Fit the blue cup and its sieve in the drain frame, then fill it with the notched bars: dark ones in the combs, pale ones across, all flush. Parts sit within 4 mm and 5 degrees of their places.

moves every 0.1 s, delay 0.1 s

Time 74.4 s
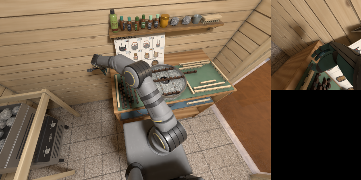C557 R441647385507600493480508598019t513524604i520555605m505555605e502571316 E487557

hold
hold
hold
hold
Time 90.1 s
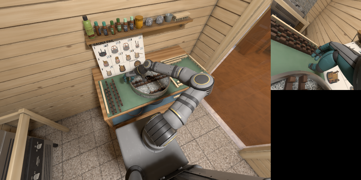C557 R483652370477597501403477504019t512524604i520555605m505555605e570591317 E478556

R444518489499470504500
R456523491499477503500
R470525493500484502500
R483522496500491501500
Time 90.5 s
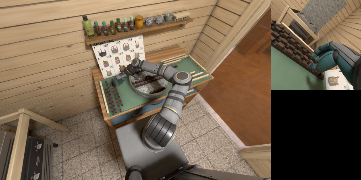C556 R469660369473596491409472471019t512524604i520555605m505555605e560604332 E478556

R492517498
R497511499500498500500
R499506500
hold
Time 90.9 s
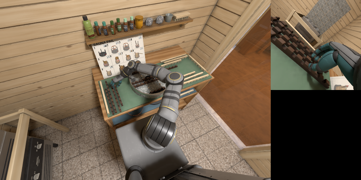C556 R465666368473596488412471464019t512524604i520555605m505555605e555609335 E478556

hold
hold
hold
R501502501
R501506501501500501500
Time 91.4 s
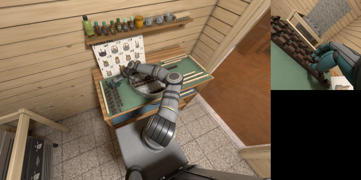C556 R464667368474596488412471463019t512524604i520555605m505555605e555609335 E478556

R501510501e500510500
R501512500e499511501
R501512500500500500500e500510500
R500510500
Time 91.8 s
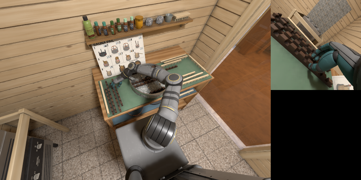C556 R465670368473596489412471463019t512524604i520555605m505555605e555612335 E478556

R500507500
hold
hold
hold
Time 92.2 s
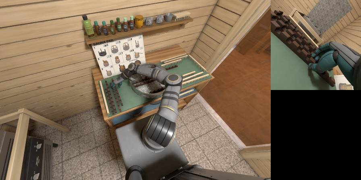C556 R465671368473596489412471463019t512524604i520555605m505555605e555613335 E478556

hold
Rt500504500i500496500m500496500
hold
Ri500496500m500496500
Rt500504500i500495500m500495500
Rt500502500
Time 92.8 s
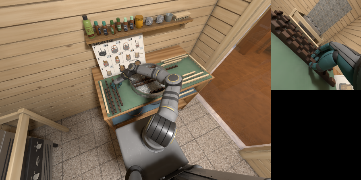C556 R465671368473596489412471463012t512527604i520552605m505552605e555613335 E478556

Rt501500500i499500500m501500500
Rt501507498i499498499m500498498
Rt502513496i498495498m500495497
Rt502516494i499493497m499493496
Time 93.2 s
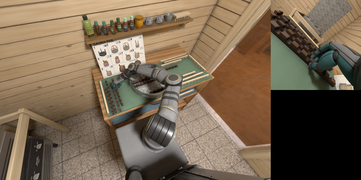C556 R465671368473596489412471463011t513527604i520550605m505550605e555613335 E478556

hold
Rt501515495i499492497m500493497
Rt501514495
hold
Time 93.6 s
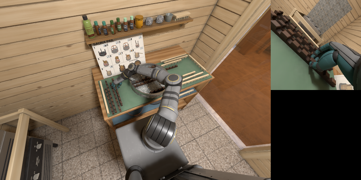C556 R465671368473596489412471463008t513529604i520550605m505550604e555613335 E478556

hold
hold
hold
R500496500
R500492500
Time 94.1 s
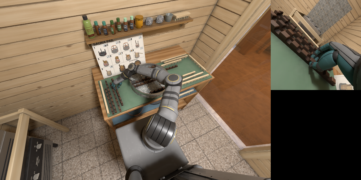C556 R465671368473596489412471463008t513529604i520549605m506550605e555613335 E478556

R501482500500501500500
R503469500500502500500
R514458501500508500500
R532453503500516499500
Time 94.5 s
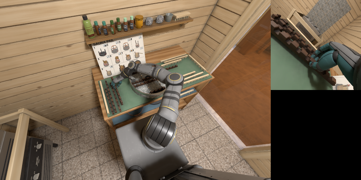C556 R465666368473596490411471464008t513529604i520549605m506550605e555610335 E478556

R551458504500526498500
R565469505500534497500
R570481505499539497500
R570491505499541496500
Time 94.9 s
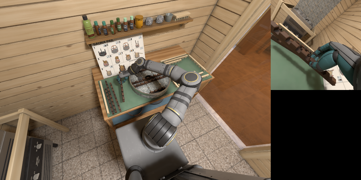C556 R480653370473596497404473489008t513529604i520549605m506550605e569599326 E478556

R568496505498542497500
R566499505498543497500
R565500505498543497500
R565500505497543497500
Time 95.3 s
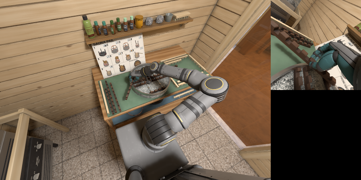C557 R497648370477597507409476533008t513529604i520549605m506550605e576583304 E478556

R565500506497542497500
R566500506497541497500
R565501507497539497500
R563502506497535498500
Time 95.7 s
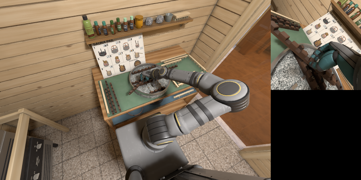C557 R517649371485598513431480570008t513529604i520549605m506550605e576571290 E478556

R557503506498530498500
R550504505498524499500
R538504505499517499500
R525505503499511499500t501515495i499494498
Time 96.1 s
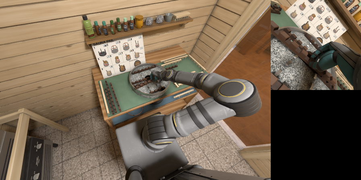C557 R534650373491599514456483588008t513529604i520549605m506550605e571563284 E478556

R514505502
hold
R502502501
hold
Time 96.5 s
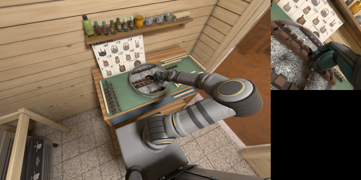C557 R539651373492599514462484591008t513529604i521549605m506550605e570562283 E478556

hold
hold
R499502501498502499500
R499503501496503498500
R499506501
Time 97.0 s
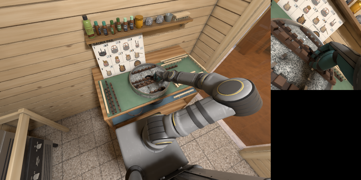C557 R539651373493599514463485592008t513529604i521549605m506550605e570561284 E478556

R499509501
R500511501
R500512501
R500511501
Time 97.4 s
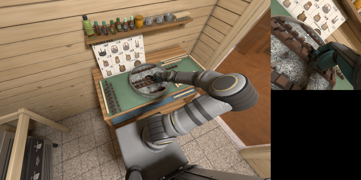C556 R543657376494599511464488592008t513529604i521549605m506550605e572563290 E478556

R500511500
R500510500
R500509500
R500508501
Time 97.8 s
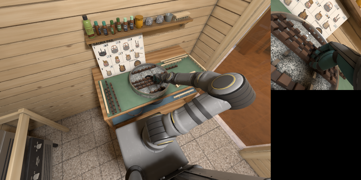C557 R539658373494599511465488593008t513529604i521549605m506550605e569562289 E478556

R500506501
hold
R500502500
hold
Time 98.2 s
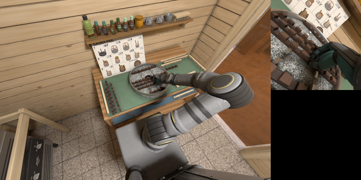C557 R539659374494599511465488593008t513529604i521550605m506550605e569563290 E478556

hold
hold
hold
hold
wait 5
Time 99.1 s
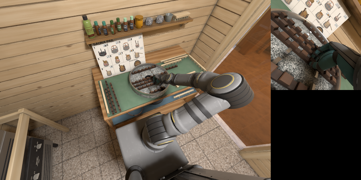C557 R539659374494599511465488593008t513529604i521550605m506550605e569563290 E478556

hold
hold
Rt502515494m498492497
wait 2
Rt502510497i499496499m500495498
Rt500502500i500499500m501499500
Rt500499500i500501500m501501500
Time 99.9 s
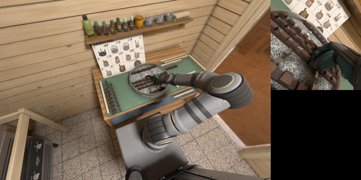C556 R543663376494599511464488592009t513529604i521550605m505550605e574566293 E478556

Rt500499500i500501500m500501500
Rt500498500i500502500m500502500
R499500501t500498500i500502500m500502500
Rt500497500i500503500m500503500
Rt500498500
hold
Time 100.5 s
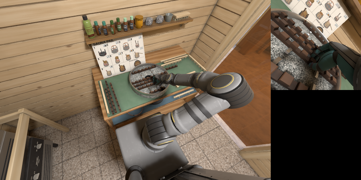C557 R539659374494599511465488593016t512525604i521554605m505554605e569563290 E478556

Rm500501500
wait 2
R500499500
R500497500m500501500
R500495500
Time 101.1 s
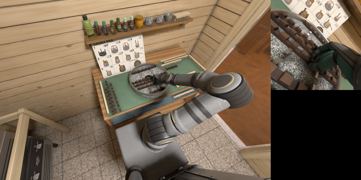C557 R539659374494599511465488593017t512525604i521555605m505554605e569563290 E478556

R500491501
R495487499500498500500t500499500
R480482496500492500500
R462480492500484500500i499501500
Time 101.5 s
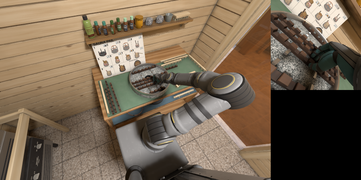C557 R539657374494599511464488593018t512525604i521555605m505555605e569562289 E478556

R443483487500474500500
R433488485501466500500
R429494483501461500500
R430497484501458500500
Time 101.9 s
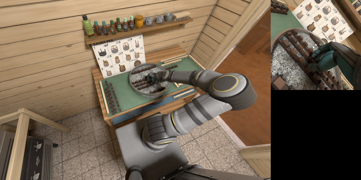C556 R529655373492599510445488582019t512524604i520555605m505555605e573565291 E478556

R432499484500458500500
R434499485500458501500
R435499485500458501500
R436500485500458501500
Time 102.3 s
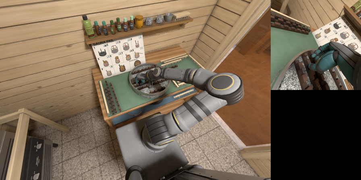C557 R504651365489599506415488551019t512524604i520556605m505555605e572569296 E478556

R435500485500458501500
R433502485500458501500
R431504484500459501500
R431509484500461501500e459534554
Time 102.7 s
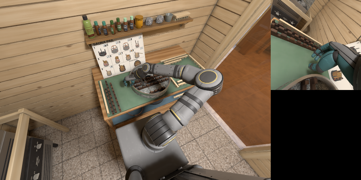C557 R484651361487599501401487510019t512524604i520556605m505555605e569579311 E478556

R437515485500467501500e456532547
R447521487500474500500e459530538
R462524491500482500500e466525527
R476523494501489500500
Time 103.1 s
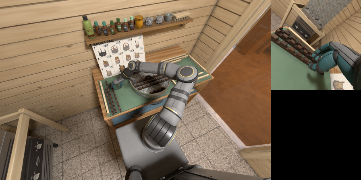C556 R468659358487599496405486472019t512524604i520556605m505555605e561592329 E478556

R488519497501494501500
R495514498
hold
R500504500500500500500
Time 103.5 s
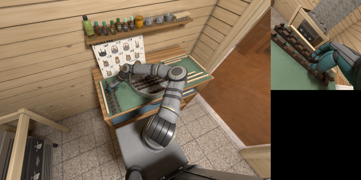C556 R462665357487599495409486462019t512524604i520556605m505555605e555598334 E478556

R500501501
hold
hold
hold
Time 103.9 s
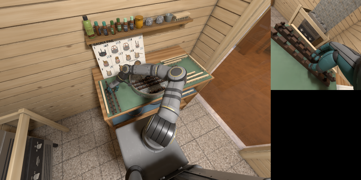C556 R462666357487599495409486462019t512524604i520556605m505555605e555598334 E478556

R500503500
R500507499500499500500
R500511499
R500513499
R500513500
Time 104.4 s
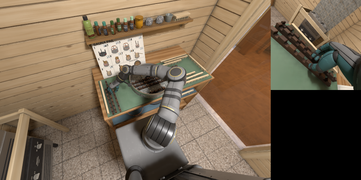C556 R462668357487599495409486461019t512524604i520556605m505555605e554599334 E478556

R500511500
hold
hold
hold
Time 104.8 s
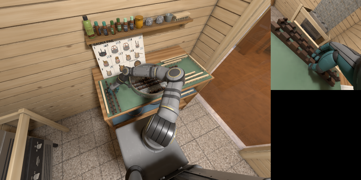C556 R462671357487599495409486461019t512524604i520556605m505555605e554601335 E478556

hold
Rt501502500i500497500m500498500
Rt501504500i500495500m500496500
Ri500495500m500496500
Rt500504500i500495500m500495500
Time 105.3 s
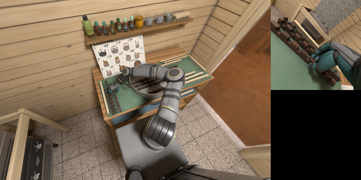C556 R462672357487599495409486461014t513526604i520552605m505553605e554601335 E478556

Rt500503500i500494500m500495500
Rt500499500i500499500m500499500
Rt500506498i499497498m500498498
Rt501512496i499495497m500496497
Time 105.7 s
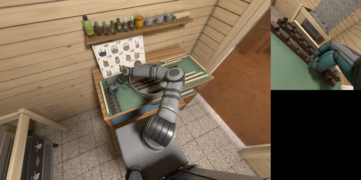C556 R462672357487599495409486461011t513526605i520550606m505550605e554601335 E478556

Rt502517494i499493497m500494497
Rt502515495
Ri499493498
hold
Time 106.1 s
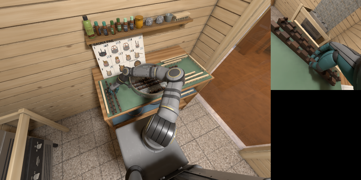C556 R462672357487599495409486461008t513529604i520549605m506550605e554601335 E478556

hold
Ri498492497
R500498500
R500494500
R501488500
R502475501499502500500
R506463504499504500500
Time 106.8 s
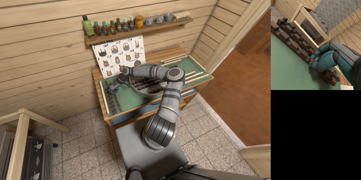C556 R462670357487599495409486461008t513529604i520549605m506550605e554600335 E478556

R519455514499512499500
R535454526500520499500
R550463537500530499500
R559475544500537499500
